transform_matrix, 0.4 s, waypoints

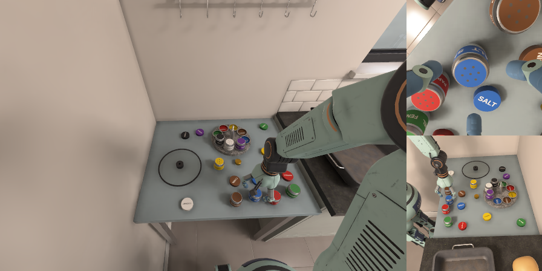R 309 -23 89, 1 0 -100, 96 27 0, 74, tips 0 -45 147, 39 22 147, -39 23 146. Base. Camera 49 207 692, 68 -2 -74, -3 -100 0
matrix: -0.267 0.964 0.005 0.309 0.964 0.267 -0.002 -0.023 -0.004 0.005 -1.000 0.089; gripper: 0.074; thumb: 0.000 -0.045 0.147; index: 0.039 0.022 0.147; middle: -0.039 0.023 0.146
base: 0.000 0.000 0.000

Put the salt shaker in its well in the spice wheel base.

matrix: -0.264 0.965 0.001 0.304 0.965 0.264 -0.001 -0.024 -0.002 0.001 -1.000 0.084; gripper: 0.075; thumb: 0.000 -0.046 0.147; index: 0.039 0.023 0.147; middle: -0.040 0.023 0.146
